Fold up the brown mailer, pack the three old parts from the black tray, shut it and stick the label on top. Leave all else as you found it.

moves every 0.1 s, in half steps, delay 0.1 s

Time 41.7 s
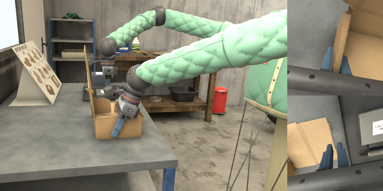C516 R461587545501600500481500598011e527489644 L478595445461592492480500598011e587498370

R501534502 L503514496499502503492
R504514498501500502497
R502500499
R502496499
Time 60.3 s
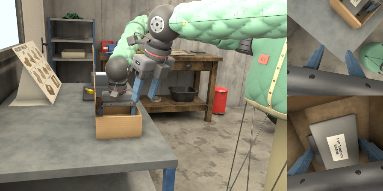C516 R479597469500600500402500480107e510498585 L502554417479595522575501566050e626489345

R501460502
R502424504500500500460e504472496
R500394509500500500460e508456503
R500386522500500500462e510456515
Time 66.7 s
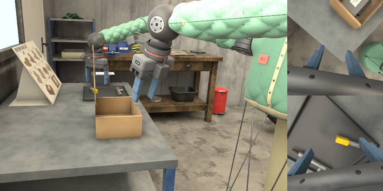C516 R441582578500600500413500548106e535496659 L502554418479595522575501566050e626490345

R493502535500552500500e496506496
R494502532500546500500e496508496
R496498524500536500500e495506494
R499498516501524502500
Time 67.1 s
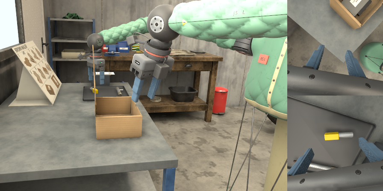C516 R439583586500600500437500578106e537497662 L502554418479595522575501566050e626490345

R501498506501512502500
R503496501
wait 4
R503496501
hold
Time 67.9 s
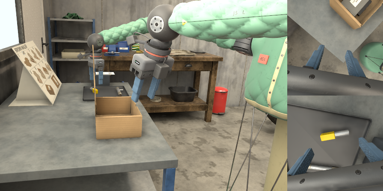C516 R439583588500600500443500582106e538497663 L502554418479595522575501566050e626490345

hold
hold
R496516496500502500500
R488536493499504498500
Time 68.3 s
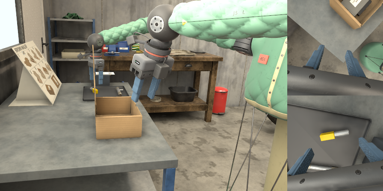C516 R439584588499600500444500583106e538497663 L502554418479595522575502566050e626490345

R488544495499504498500
R494542496e477516471
R499536498501502502500
R502524499501502502460
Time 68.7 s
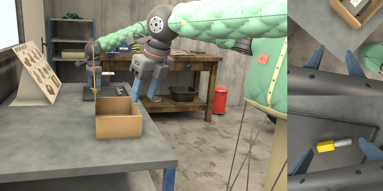C516 R436594587501600500445501584106e535500660 L502554418479595522575501566050e626490345

R504510498500500500460
R502500499500500500460
R502496499500500500460
R504490498500500500490
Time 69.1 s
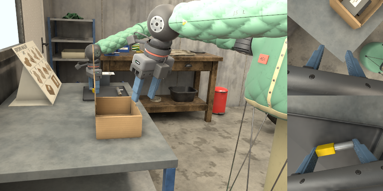C516 R436597587500600500446500584079e534502659 L502554418479595522575502566050e626490345

R504460496501498502490
R510428488501494502490
R532424455500478500500e495474485
R553434418500460500500e486472471
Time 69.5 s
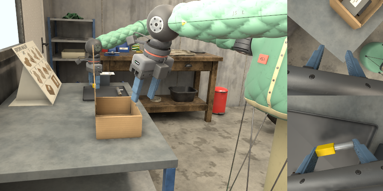C516 R437588585500600500442500582079e535500660 L502554418479595522575501566050e626490345

R567452396500450500500e480476463
R568466390501448497500e474486457
R571470387499446498500e472486453
R570472389500446500500e470486448
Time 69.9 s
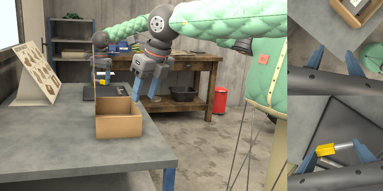C516 R451578562500600500416500555079e534493656 L502554417479595522575501566050e626490345

R571468391500446500500e467488443
R570470389499448498500e466488436
R562476387499452498500e463488425
R552480380500456500500e458488411
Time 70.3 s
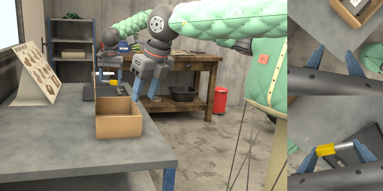C516 R466573538500600500401500517079e529489647 L502554418479595522575501566050e626490345

R543490379500464500500e456496401
R533496372498470501500e454500389
R521500376498476501500e458506387
R516502387500482500500e463508389
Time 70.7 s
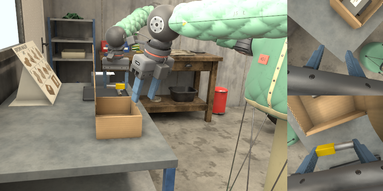C516 R474571510500600500400500490079e521486628 L502554417479595522575501566050e626490345

R511504414500488500500e471514410
R506500444498492501500e481516438
R504498476e489514463
R502498495498498501500e493514481
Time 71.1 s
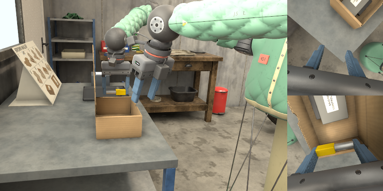C516 R476573493500600501402500482079e516486611 L502554417479595523575501566050e626489345

R502496504e495508485
Re495508485
R501496502
hold
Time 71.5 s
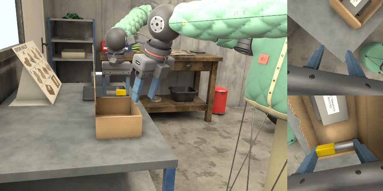C516 R476573492500600500402500481079e515486610 L502554417479595522575501566050e626490345

R500500504
R497520508
R496542511
R497562508
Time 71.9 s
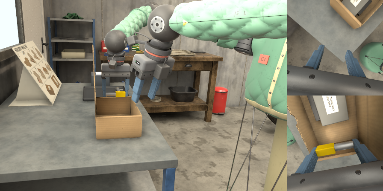C516 R475576493500600500402500481079e515487610 L502554417479595523575501566050e626490345

R500572504e486542476
R502570504e487538473
R503554501
R504542503
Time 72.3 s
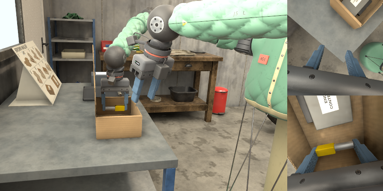C516 R475592494500600500402500481079e513494608 L502554417479595523575501566050e626490345

R504528503500498500510
R501512502
R501502502
hold
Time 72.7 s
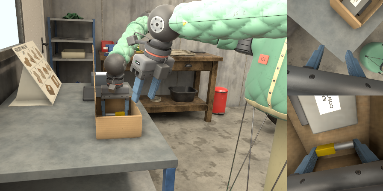C516 R475597494500600500402500480089e512498607 L502554417479595522575501566050e626490345

R504490503
R501462502
R501428502e504478498
R503400505e507462501
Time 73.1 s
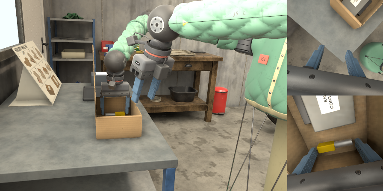C516 R475592493500600500402500480089e513497608 L502554417479595523575501566050e626490345

R502384517500502500460e512454512
R500414558499502498460e518472545
R500454603499500498460e524492580
R498484626e528510598
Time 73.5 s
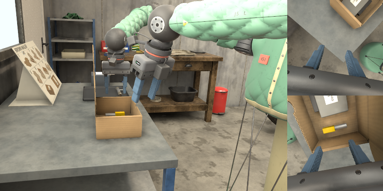C516 R475573502500600500402500481051e517487616 L502554417478595523575501566050e626490345

R497492629e531514594
R498500626e534520590
R495500625e537522589
R494502628e543520586
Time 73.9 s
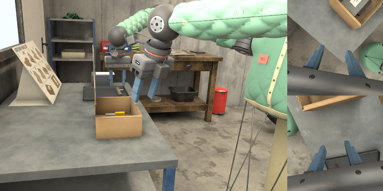C516 R474572530501600499402501481044e525488640 L502554417479595522575501566050e626490345

R492502629e546520584
R492504624e544526576
R493504626e547526573
R492504624e550524569
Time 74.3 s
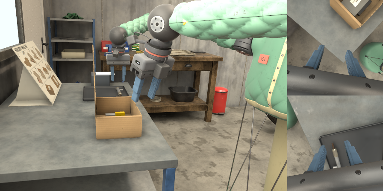C516 R472573558501600499402501481044e538492661 L502554417479595522575502566050e626490345

R492506624e549526563
R493516613
R494526592
R499536552
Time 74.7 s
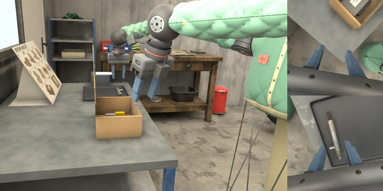C516 R470576584501600499402501481044e551498678 L502554418479595522575502566050e626490345

R501540515
R502526499
hold
hold
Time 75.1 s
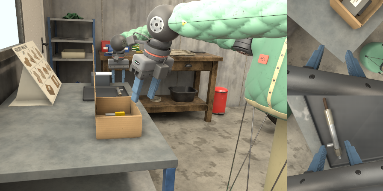C516 R470584588501600500402501481044e553503681 L502554417479595522575501566050e626490345

hold
hold
R503516492501502502500e479496479
R504536485
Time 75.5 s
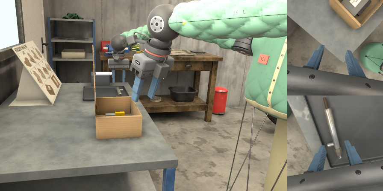C516 R470584588501600500402501481044e554503681 L502554418479595522575502566050e626490345

R502544486501504502500
R503544492
R503536496
R504526500500500500460
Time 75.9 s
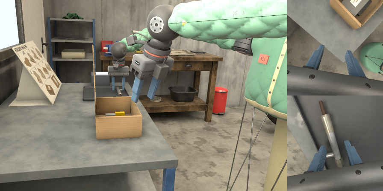C516 R470594586500600500401500483044e551504679 L502554417479595522575501566050e625490345

R502512499500500500460
R502502499500500500460
R502496499500500500469
hold
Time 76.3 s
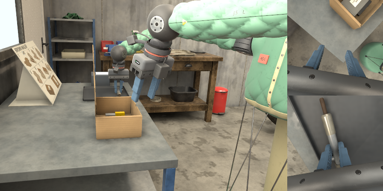C516 R470597586500600500401500483016e550506678 L502554418479595522575502566050e626490345

hold
R504490498
R503460496e494486492
R503428487e492476488
R505420451e472468467
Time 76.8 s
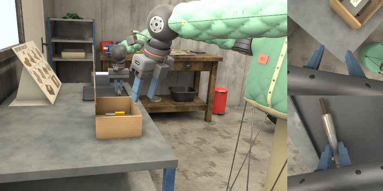C516 R470595586500600500401500483016e550504678 L502554418479595522575501566050e626490345

R506430412e452464443
R505442388500498500500e438466424
R506456377e432470413
R505462375500498500500e431472405
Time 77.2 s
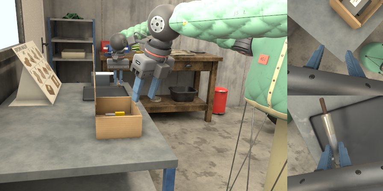C516 R471580570500600500402500483016e544497670 L502554417479595522575501566050e626490345

R508464380e437474404
R509466379498498501500e441474400
R511472374e441482393
R514482375e443488390
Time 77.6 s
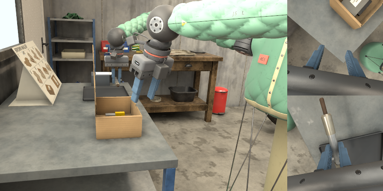C516 R471573542500600500402500482016e531490651 L502554418479595522575501566050e626490345

R517490376e447490383
R518494378e452496385
R520498374e455504382
R520500378e461506381
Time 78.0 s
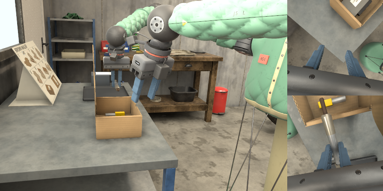C516 R474571514500600500402500481016e521486629 L502554417479595522575501566050e626490345

R520500378e467506378
R519500386e473506382
R517500400
R514498420
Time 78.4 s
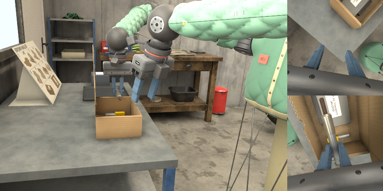C516 R478572487500600500402500481016e515485605 L502554417479595523575501566050e626489345

R511498445
R505496478
hold
hold
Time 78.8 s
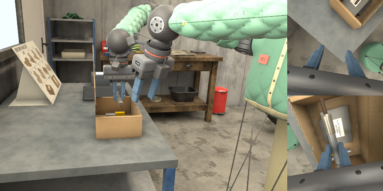C516 R480573473500600500402500481016e513487593 L502554417479595523575501566050e626489345

R502496504500498500500
hold
hold
hold
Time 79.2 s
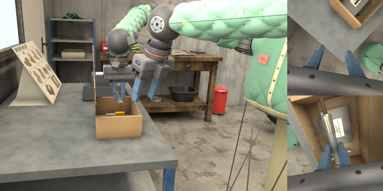C516 R480573473500600500402500480016e513487593 L502554417479595522575501566050e626489345

hold
hold
R499496507
hold
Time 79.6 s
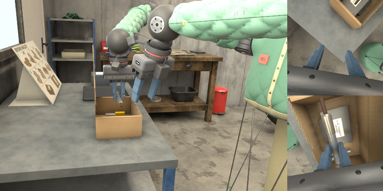C516 R480573474500600500402500480016e513487593 L502554417479595522575501566050e626489345

hold
hold
R501522502e494518479
R499552503e491532478
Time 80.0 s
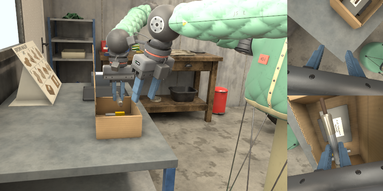C516 R480574474500600500402500480016e513487593 L502554417479595523575501566050e626489345

R499568503e488546475
R499568503e488552479
R502554504e490542480
R504536503500500500510
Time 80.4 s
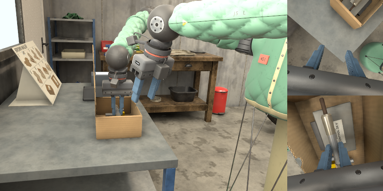C516 R479589474500600500402501480016e511493591 L502554417479595523575501566050e626489345

R504514503
hold
hold
R501492502
